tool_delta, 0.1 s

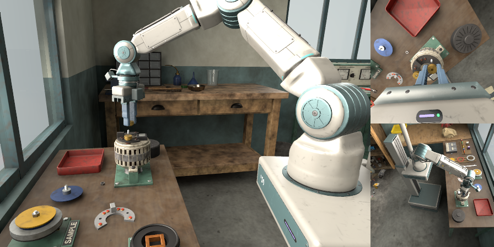R -182 231 845, -1 100 0, 47 0 88, 22. Base. Camera 412, 1 27 96, 100 -2 0

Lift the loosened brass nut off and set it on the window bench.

R472494483500500553478
